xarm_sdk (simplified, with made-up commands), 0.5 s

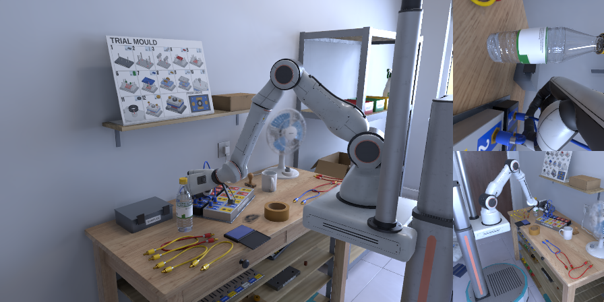R 737 155 70, 64 -42 -64, 58 81 5, 0, tips 22 55 154, 26 77 156, 9 64 90, -14 61 80, -31 59 72. Base. Camera -311 1085 641, 65 -71 -25, -74 -67 0
arm.set_servo_cartesian([737.0, 154.7, 70.3, 175.5, 50.2, 140.7])
arm.set_gripper_position(0)
arm.move_thumb(22.3, 54.8, 153.8)
arm.move_index(26.3, 76.5, 156.0)
arm.move_middle(9.1, 63.7, 89.6)
arm.move_ring(-14.3, 60.7, 80.1)
arm.move_little(-31.1, 59.0, 72.3)
base.move(0.0, 0.0, 0.0)

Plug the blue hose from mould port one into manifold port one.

arm.set_servo_cartesian([735.4, 155.0, 72.6, 175.5, 49.9, 140.9])
arm.set_gripper_position(218)
arm.move_thumb(22.3, 26.0, 156.3)
arm.move_index(23.2, 103.7, 157.8)
arm.move_middle(9.2, 61.6, 105.9)
arm.move_ring(-14.0, 57.8, 96.5)
arm.move_little(-29.7, 55.6, 83.9)
base.move(0.1, -0.1, 0.0)
